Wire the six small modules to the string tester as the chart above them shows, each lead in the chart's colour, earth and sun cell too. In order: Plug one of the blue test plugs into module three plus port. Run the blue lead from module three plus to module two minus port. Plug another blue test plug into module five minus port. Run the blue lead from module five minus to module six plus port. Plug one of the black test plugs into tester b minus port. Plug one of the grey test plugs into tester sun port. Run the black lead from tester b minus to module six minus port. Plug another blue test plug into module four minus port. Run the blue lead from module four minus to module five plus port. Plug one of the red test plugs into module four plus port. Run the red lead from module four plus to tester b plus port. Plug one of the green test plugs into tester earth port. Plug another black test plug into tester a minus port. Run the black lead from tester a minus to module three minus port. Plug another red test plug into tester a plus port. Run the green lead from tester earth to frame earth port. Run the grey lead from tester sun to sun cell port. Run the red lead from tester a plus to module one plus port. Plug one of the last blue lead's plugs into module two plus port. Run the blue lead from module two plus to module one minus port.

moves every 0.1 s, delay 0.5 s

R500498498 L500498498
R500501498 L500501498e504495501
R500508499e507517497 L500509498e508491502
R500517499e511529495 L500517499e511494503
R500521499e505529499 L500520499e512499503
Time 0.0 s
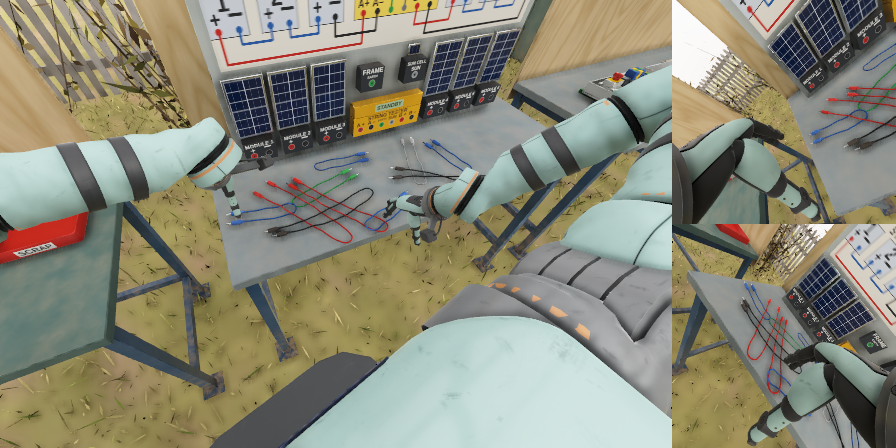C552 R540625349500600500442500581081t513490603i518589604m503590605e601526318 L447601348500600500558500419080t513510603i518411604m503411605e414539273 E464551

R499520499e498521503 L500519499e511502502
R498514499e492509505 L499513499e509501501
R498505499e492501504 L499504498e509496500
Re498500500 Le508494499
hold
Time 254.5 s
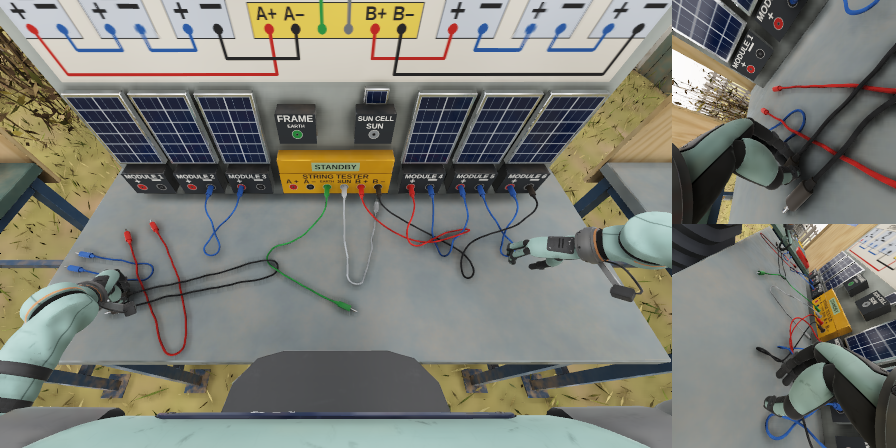C555 R604635321506599513409500542026t512520604i518558605m503558605e636546253 L378654310483599499532504405008t512472604i517451605m503451605e391602216 E500554

L505459518500512500500
L509459522500515500500
L515460524500516500500
L522463524500517500500
L528468523500518500500
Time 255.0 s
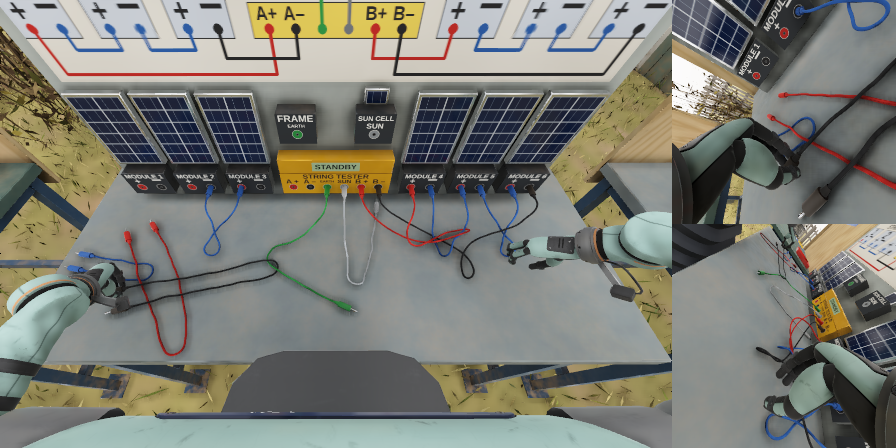C555 R604635321506599513409500542026t512520604i518558605m503558605e636546253 L379647312483599499529504404008t512472604i517451605m503451605e389600216 E500554

L533472522500518499500
L537476520500518499500
L540481519499518500500
L543487518499518500500
L545491517500517499500e507507532
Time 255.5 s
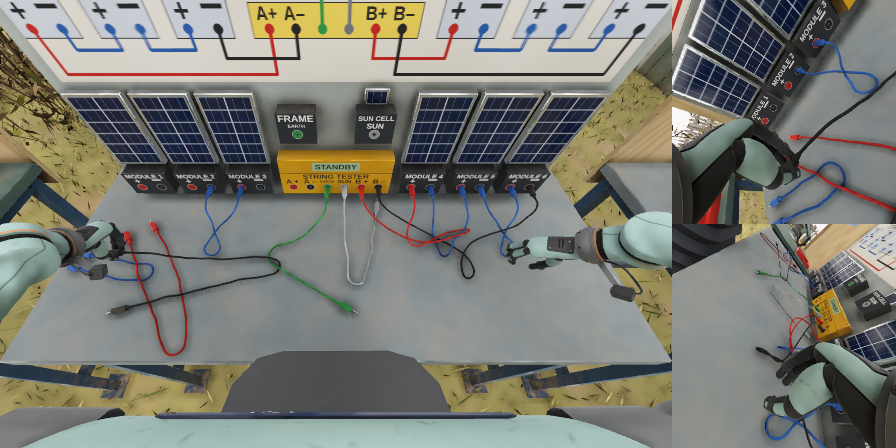C555 R604635321506599513409500542026t512520604i518558605m503558605e636546253 L387626325483598504499504400008t512472604i517451605m503451605e377588227 E500554

L546494515500517499500e511511532
L547497514500517499500
L547500513500517499500
L547502513500516499500
L547504512500516499500
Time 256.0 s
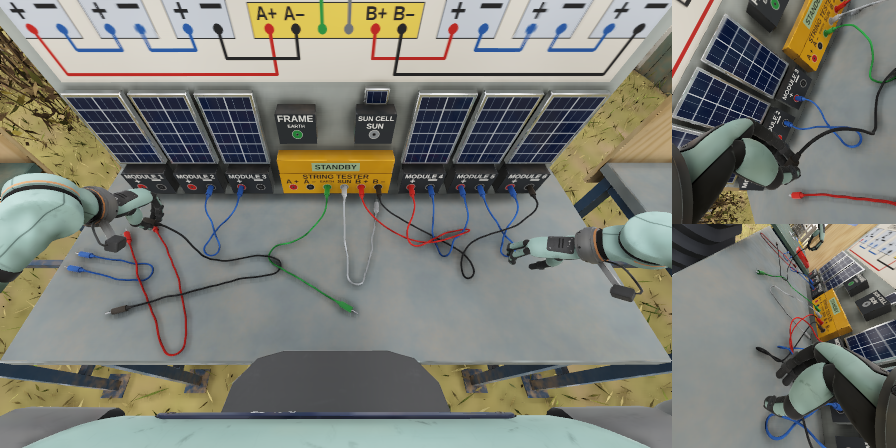C555 R604635321506599513409500542026t512520604i518558605m503558605e636546253 L407616335484598508468502405008t512472604i517451605m503451605e374582245 E500554

L546506511500516500500e523514529
L545508511500517500500e526515528
L545509512501517499500
L545511512501517499500
L544513512500518500500
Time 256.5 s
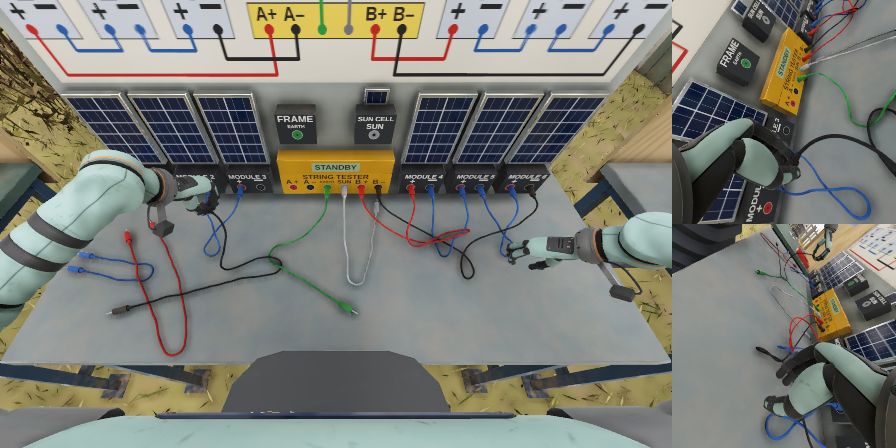C555 R604636321506599513409500542026t512520604i518558605m503558605e636546253 L433616344488599512440502420008t512472604i517451605m503451605e381588263 E500554

L542515513500519500500
L541517514500520500500
L537519516500522500500
L532520519501524500500e540501524
L522519520501523500500
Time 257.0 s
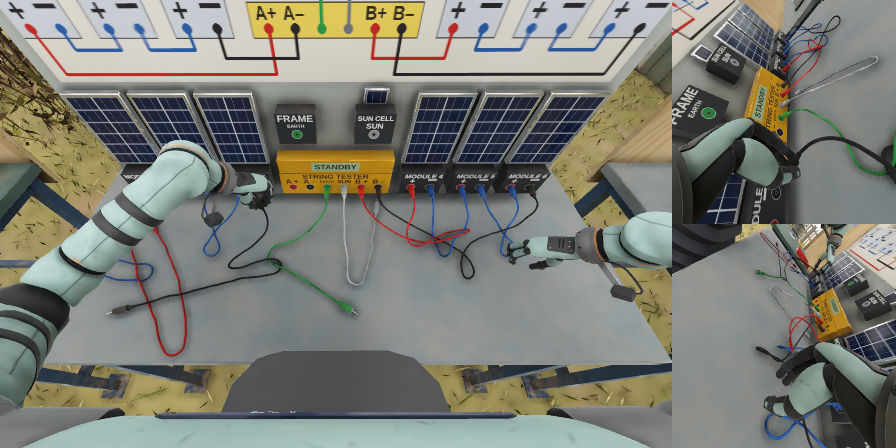C555 R604635321506599513409500542026t512520604i518558605m503558605e636546253 L461622352492599515416502446008t512472604i517451605m503451605e396594279 E500554

L512515518500520500500
L504507514501512500500
L499501509
hold
L499498500
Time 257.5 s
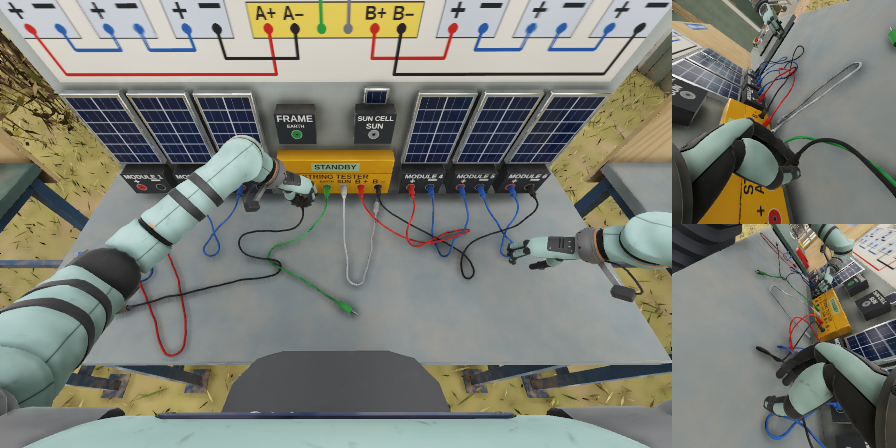C555 R604635321506599513409500542026t512520604i518558605m503558605e636546252 L482633361498599517401500486008t512472604i517451605m503451605e415595293 E500554

L499498499
hold
hold
L499500500503499500500
L500500501505499500500
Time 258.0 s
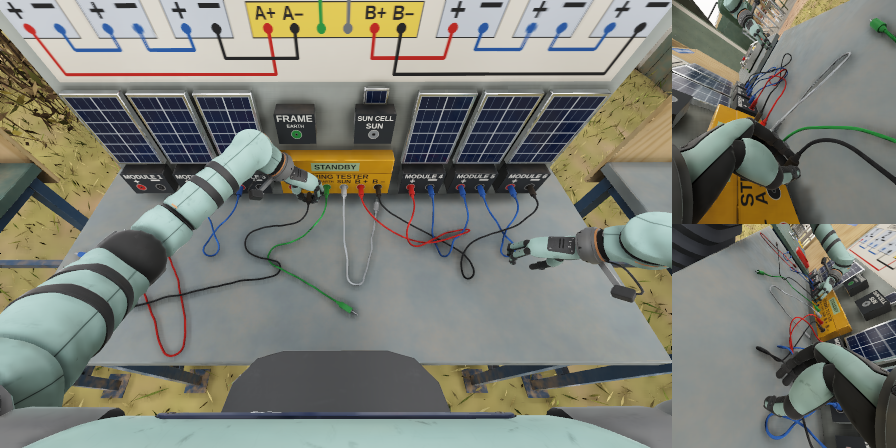C555 R604635321506599513409500542026t512520604i518558605m503558605e636546252 L484637367500598518400500501008t512472604i517451605m503451605e424592299 E500554

L500499502504499500500
L499499503
L499498504
L499498504
L499499502
L499499502
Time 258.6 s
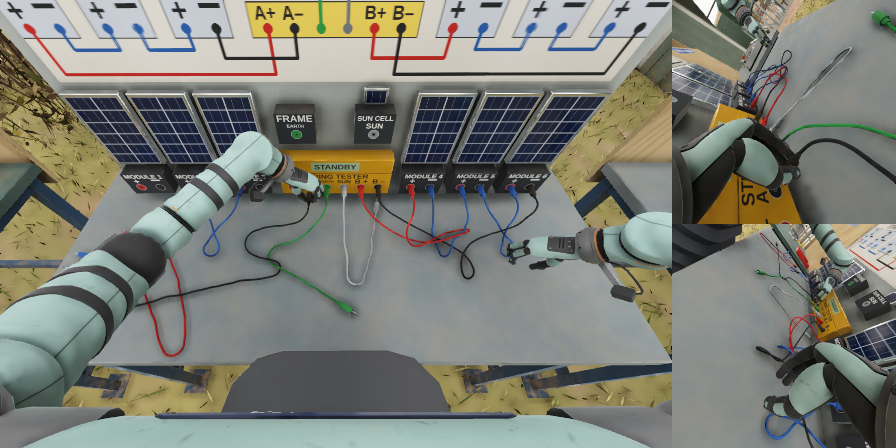C555 R604635321506599513409500542026t512520604i518558605m503558605e636546252 L484637368500598521400500500008t512472604i517451605m503451605e424593299 E500554

L498498503
L498498504
L499499500
hold
hold
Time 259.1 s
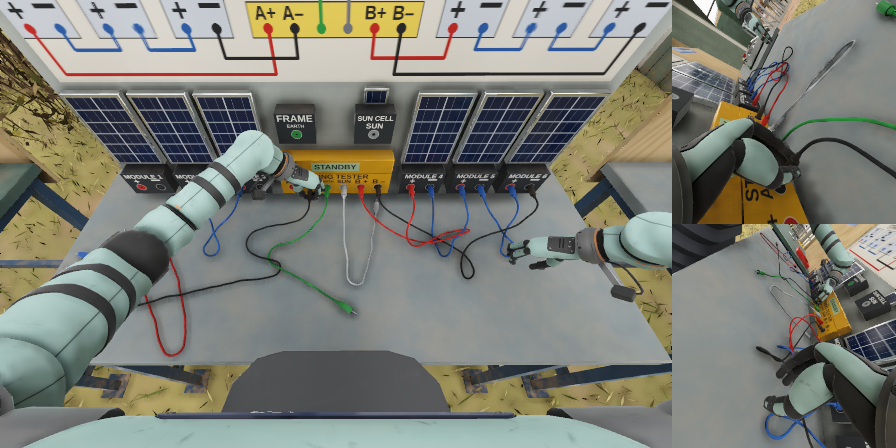C555 R604635321506599513409500542026t512520604i518558605m503558605e636546252 L485637370500597523400500499008t513472604i517451605m503451605e425593300 E500554

hold
hold
hold
hold
L498498499
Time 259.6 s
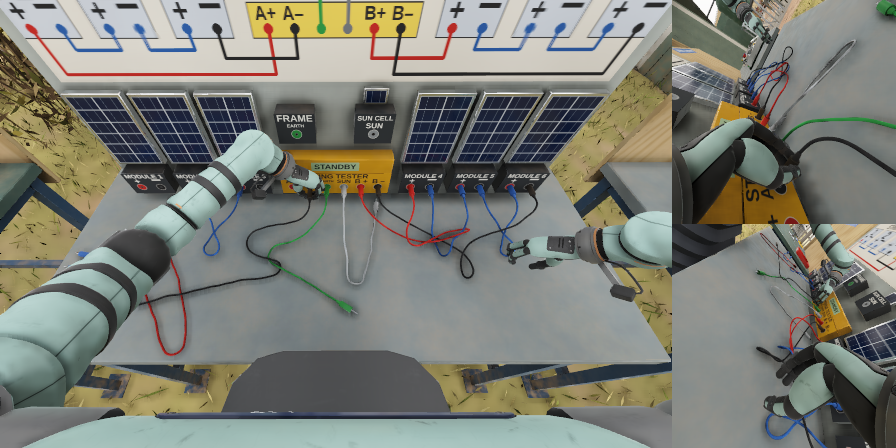C555 R604635321506599513409500542026t512520604i518558605m503558605e636546253 L485637371500597523400500499008t513472604i517451605m503451605e426592300 E500554

L498498497
L498500496499502500500
L497501496498503500500
hold
hold
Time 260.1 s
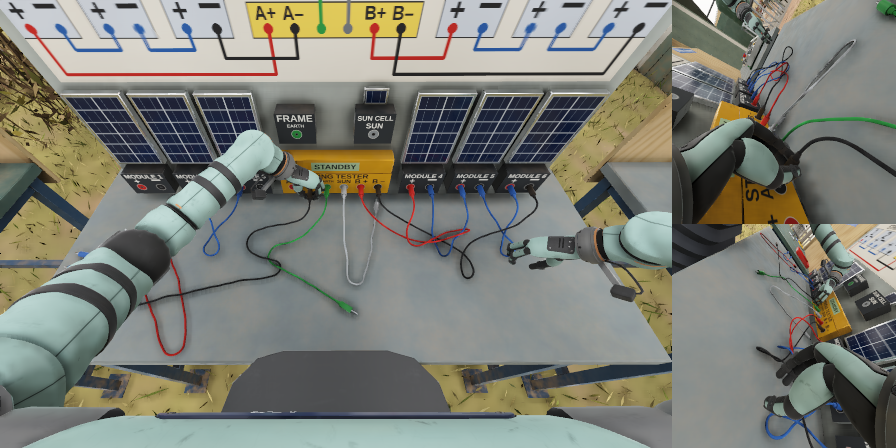C555 R604635321506599513409500542026t512520604i518558605m503558605e636546253 L485637371500597523400500499008t514472604i517451605m503451605e426592300 E500554

hold
hold
L499499498
hold
L499499500t501482493
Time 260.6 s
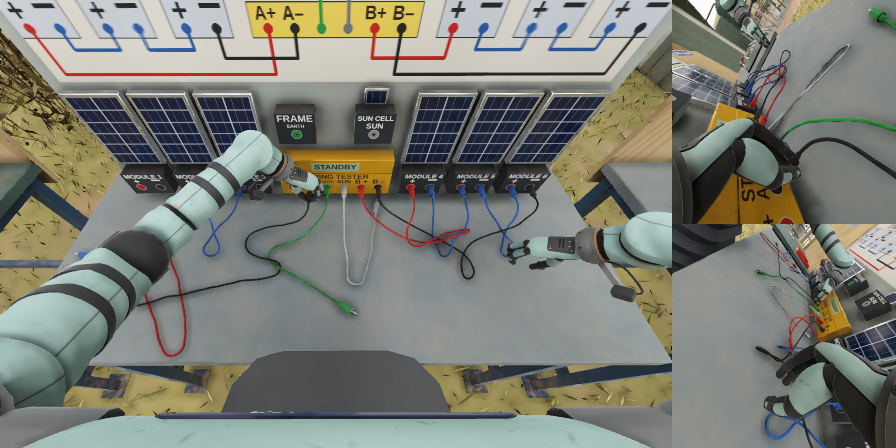C555 R604635321506599513409500542026t512520604i518558605m503558605e636546252 L484637369500598521400500502008t513472604i517451605m503451605e425592300 E500554

L499498501
L500498502
L499498502
L499498503
L499499503
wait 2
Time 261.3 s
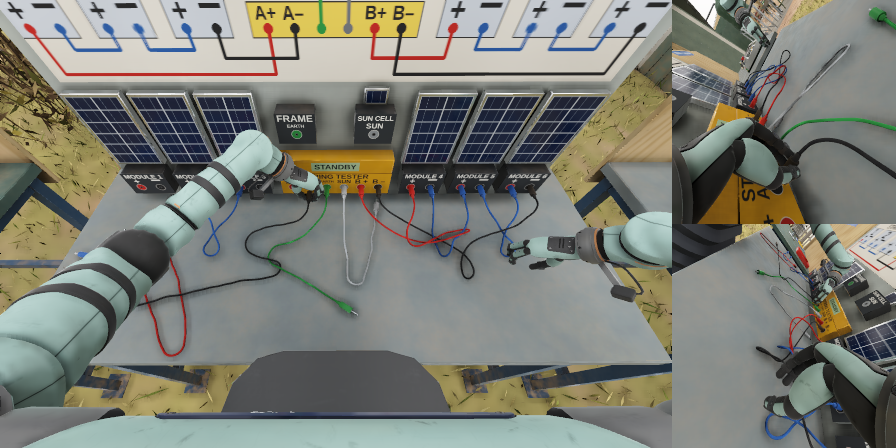C555 R604635321506599513409500542026t512520604i518558605m503558605e636546252 L484637370500598521400500502008t512472604i517451605m503451605e425592300 E500554

hold
L500498500
L500498501
L499498502
L499499503
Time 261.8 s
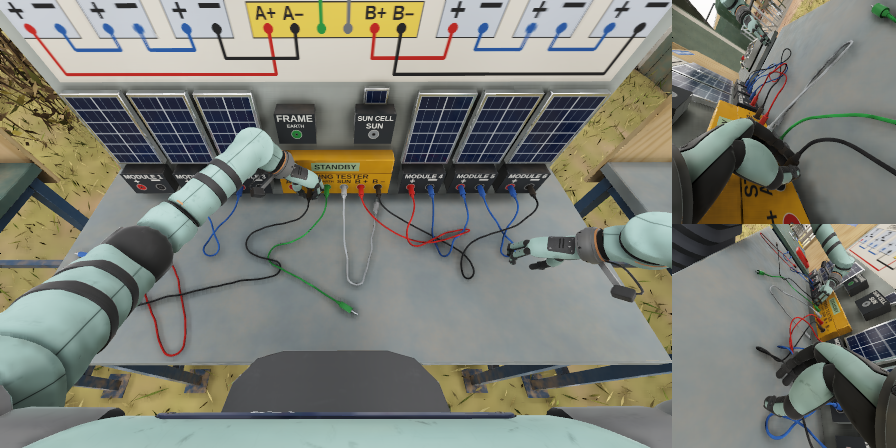C555 R604635321506599513409500542026t512520604i518558605m503558605e636546252 L484638371500598521400500502008t512472604i517451605m503451605e427591301 E500554

hold
L499498501
hold
hold
L499498501t500486496i500509497m500505498
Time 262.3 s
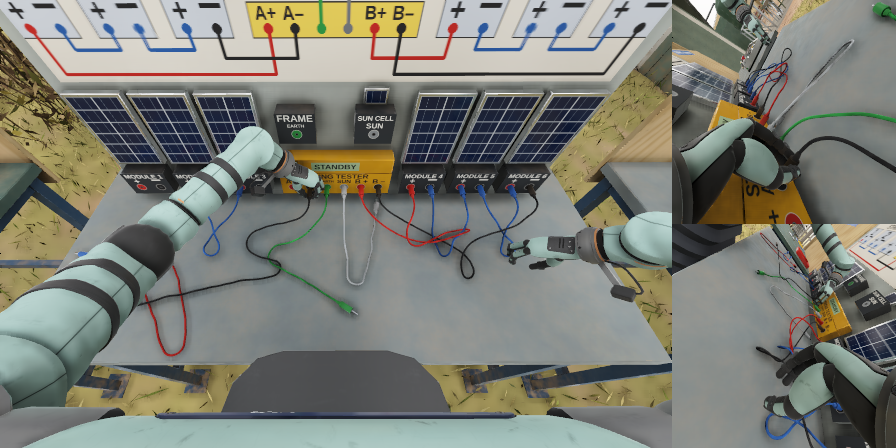C555 R604635321506599513409500542026t512520604i518558605m503558605e636546253 L484637372500598521400500502008t513472604i517451605m503451605e428591302 E500554

Lt500495499i500503499m500502499
L499499502t500501500i500499500m500499500
Lm500498500
L498499496500499500500t499501500i500498500m500498500
L498500490t499502500i500498500m500497500
L498500492500499500500t500503500i500496500m500497500
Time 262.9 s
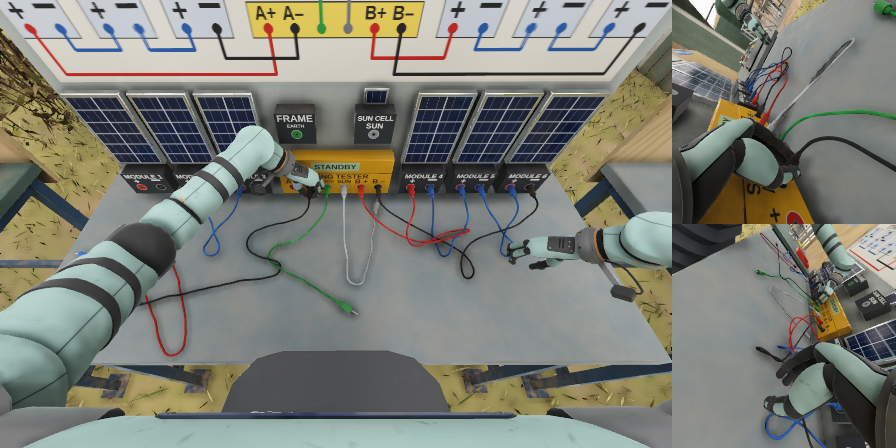C555 R604635321506599513409500542026t512520604i518558605m503558605e636546253 L484637373500598521400500502008t513472604i517451605m503451605e428591302 E500554

Lm500497500
L499499498
hold
Lt500495500i500504500m500503500
L499498499t500493500i500506500m500505500
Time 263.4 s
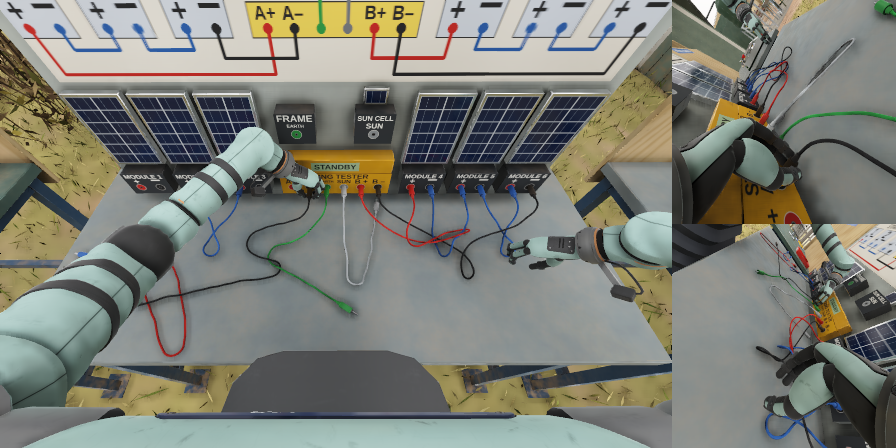C555 R604635321506599513409500542026t512520604i518558605m503558605e636546252 L484638371500598521400500501013t513474605i518448605m503448605e427591301 E500554

Li500506500m500505500
L498498498i500506500m500505500
Lt500500499i500506499m500501499
Li500506499
Lt502482494i499509496m501507497
